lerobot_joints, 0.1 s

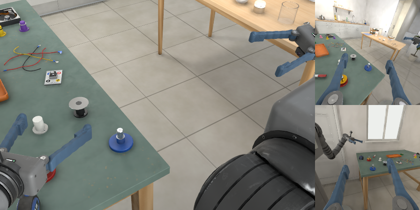R joints -7 25 37 132 -96 104 -87, 353 -243 294, 34 94 -7, 93 -32 18, 124. L joints 0 30 40 126 -112 102 -67, 436 329 296, 62 -76 -22, -77 -63 0, 124. Camera -47 457 757, 58 -48 -66, -62 -78 1
{"right_j1.pos": -7.2, "right_j2.pos": 25.3, "right_j3.pos": 36.9, "right_j4.pos": 131.7, "right_j5.pos": -96.3, "right_j6.pos": 103.8, "right_j7.pos": -86.7, "right_grip.pos": 100, "left_j1.pos": 0.2, "left_j2.pos": 29.9, "left_j3.pos": 40.4, "left_j4.pos": 126.3, "left_j5.pos": -112.4, "left_j6.pos": 102.5, "left_j7.pos": -66.8, "left_grip.pos": 100}

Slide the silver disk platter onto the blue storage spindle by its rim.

{"right_j1.pos": -7.2, "right_j2.pos": 25.3, "right_j3.pos": 36.9, "right_j4.pos": 131.7, "right_j5.pos": -96.2, "right_j6.pos": 103.8, "right_j7.pos": -86.7, "right_grip.pos": 100, "left_j1.pos": 7.5, "left_j2.pos": 31.8, "left_j3.pos": 26.6, "left_j4.pos": 120.3, "left_j5.pos": -119.0, "left_j6.pos": 98.4, "left_j7.pos": -66.2, "left_grip.pos": 100}
